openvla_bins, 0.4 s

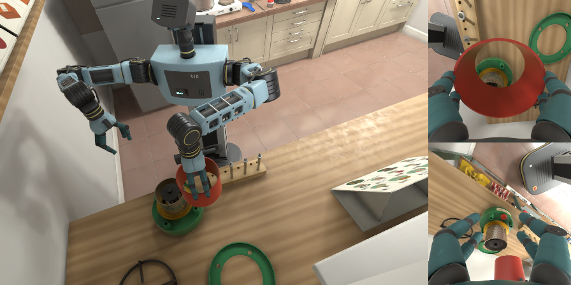R -364 2 844, 28 70 66, 56 -68 48, 61, tips 18 -38 131, 19 39 131, -19 38 131, -19 -38 131. L -53 106 716, 9 62 78, 20 75 -62, 112, tips 19 74 125, 19 -75 125, -19 -75 125, -19 74 126. Base. Camera 1650, -9 -62 -78

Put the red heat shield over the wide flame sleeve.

128 128 128 128 128 128 139 128 128 128 128 128 128 128 128 128 128 128 128 72 133 139 129 136 138 255 128 128 128 128 128 128 128 128 128 128 128 128 128 128 128
